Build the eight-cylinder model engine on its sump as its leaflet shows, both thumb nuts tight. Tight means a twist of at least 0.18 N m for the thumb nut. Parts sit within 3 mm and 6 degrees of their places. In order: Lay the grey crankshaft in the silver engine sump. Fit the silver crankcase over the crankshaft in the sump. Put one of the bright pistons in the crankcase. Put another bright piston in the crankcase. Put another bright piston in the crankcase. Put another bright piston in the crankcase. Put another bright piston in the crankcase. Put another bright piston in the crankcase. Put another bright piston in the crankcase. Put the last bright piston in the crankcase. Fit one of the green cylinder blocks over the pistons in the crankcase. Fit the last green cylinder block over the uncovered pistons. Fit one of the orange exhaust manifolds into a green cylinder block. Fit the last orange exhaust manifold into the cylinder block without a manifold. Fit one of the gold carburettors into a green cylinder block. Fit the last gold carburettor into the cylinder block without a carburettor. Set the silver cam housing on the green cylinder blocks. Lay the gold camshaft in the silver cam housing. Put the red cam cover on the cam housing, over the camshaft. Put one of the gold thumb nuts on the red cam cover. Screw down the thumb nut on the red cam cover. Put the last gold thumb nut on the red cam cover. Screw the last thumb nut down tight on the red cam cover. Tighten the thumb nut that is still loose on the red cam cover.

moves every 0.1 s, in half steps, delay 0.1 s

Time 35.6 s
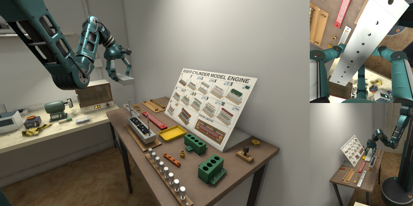C522 R451534426500600501414500449056t500453652i527516651m473515651e427521369

R576532385497504499500
R566558402
R549576424499502498500i488491495m512492495
R530574451i488491495m512492495
R515562474i488491495m511491495
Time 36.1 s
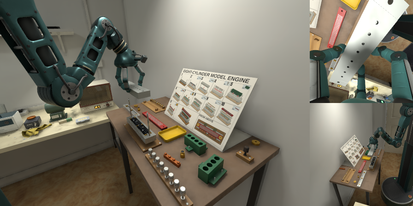C522 R468544400499600500413499451056t500453652i527516650m473515651e427527347

R506540493i488491495m511491495
Ri488490495m511491495
R500500500i489490495m511491495
R499496498i489490495m511491495
Ri489490495m511490495
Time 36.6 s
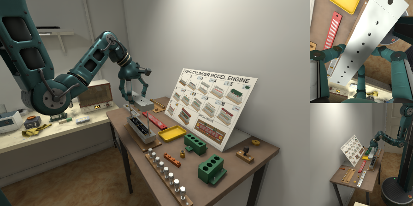C522 R470553397500600500413499451056t500453652i527516650m473515651e424528340

Ri489489495m511490495
Ri489489495m510490495
Ri489489495m510490495
Ri489489495m510489495
Ri490488495m510489495
R499496498i490488495m510489495
Ri490488495m510489495
R497496499502500499500i490488495m510489495
R497500497504500498500i490488495m509489495
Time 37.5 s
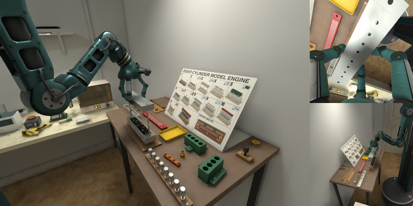C522 R470553397500600500413500451056t500453652i527516650m473515651e423528340

R496504495i490487495m509489495
R496506495503500497500i490487495m509488495
R497506499i491487495m509488495
R497506499i491487495m509488495
R500506500i491487495m509488495
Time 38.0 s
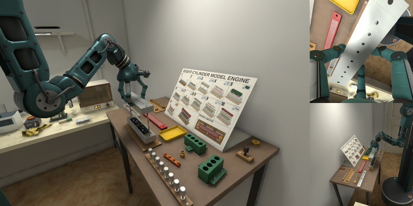C522 R469555396501600502413502451056t500453652i527516650m473515651e422528337

R500506500i491487495m508488495
R500506500i491487495m508488495
R499502498i491487495m508488495
Ri491487495m508488495
Ri492487495m508488496
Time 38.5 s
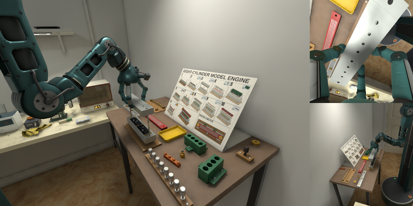C522 R469558396501600502413502451056t500453652i527516650m473516650e421528336

Ri492487495m507488496
Ri493487495m506488496
R500506500t500521496i496489497m503490498
R500520500t500519496i499490498m501492498
R499532498t500518497i500491499m499492499
R497536499t500517497i500492499m499493499
R497538499i500493499m499493499
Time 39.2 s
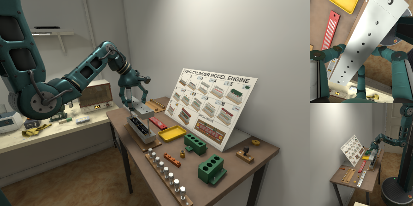C522 R469562396501600502413502451058t500453653i528516651m472516651e420528335

R497538499t500516497i500493499m498494499
R499538498i501493499m498494499
R499538498i501494499m498494499
R497538499i501494499m499494500
R497538499i501494499m499494500
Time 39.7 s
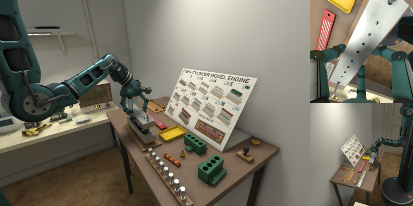C522 R470573396501600502413502451059t500453653i529516651m471516650e419528332

R497538499i500494499m499494500
R499534498t500515497i500494499m499494499
R497522499i500494499m499494499
R497508499i500494499m499494499
Ri500494499m499494499
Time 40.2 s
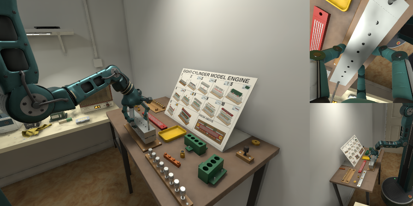C522 R470582397501600502413502451059t500453653i529517651m471517651e418528331

Ri500494499m499494499
R499500498500500500500t500514498i500496500m500496500
Rt500506499i500498500m499498500
R499500498t500499500i501500500
Rt500499500m499501500
Rt500499500i502501500m498501500
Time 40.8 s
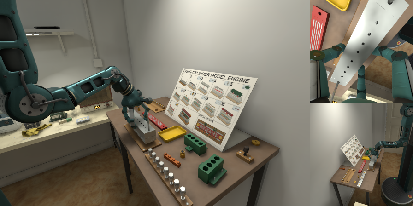C522 R469582396501600502413502451061t500451653i529517651m471517651e418528331

R500496500t500499500i503501500m497502500
R500494500t500497500i504502500m496502500
R500488500t500494500i512507501m489506501
R499480498t500496499m490506501
R500474500t500500499i508505501m492505501
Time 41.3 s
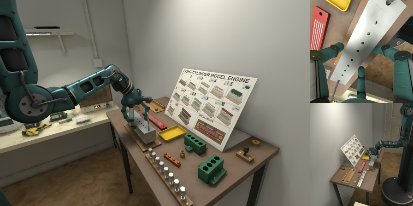C522 R469581396501600502413502451076t500446653i537521651m464521651e418528331

R500476500t500503500
R501484502t500504501m498501501
R500492500
Rt500502500
hold
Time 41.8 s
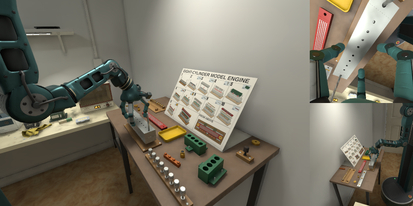C522 R469576396501600502413502451082t500450653i542524652m457525653e418528331

Rt500501500i499499501m501499500
R502492495500502500500t500506500i494497501m506497500
R505478487500506500500t500512500i490494500m510494500
R512458471500512500500t500512500i490494500m511494500
R519438456498518501500t500513500i489494500m511494500
R526422442498524501500t500513500i489494500m511494500
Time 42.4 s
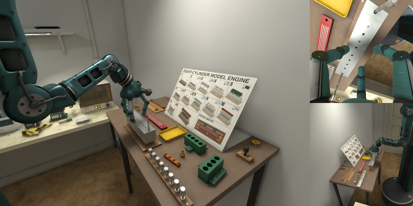C522 R471570392501600502410502456059t500462653i533519653m467519653e418528331

R530414431498530501500t500513500i489494500m511494500
R533416422498534501500t500506500i495497500m505497500
R536424414499536503500t500505498i494496498m506496498
R539444415499536503500t500504500i497498500m503498500
R539470420496534502500t500503499i497498499m503498499
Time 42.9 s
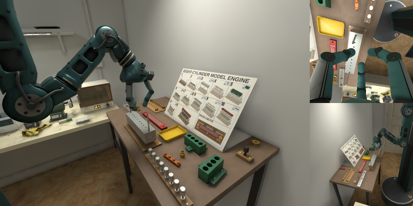C522 R479550373500600502402501482032t500476652i521512652m479512652e418528333

R533508428496532502500t500499501i501500501m499500501
R528542437498526501500t500501500i499500500m501499500
R521580450497520499500t500505499i495497498m506497498
R514606464497516499500t500502500i498499500m502499500
R506616478497510499500t500503499i496498499m504498499
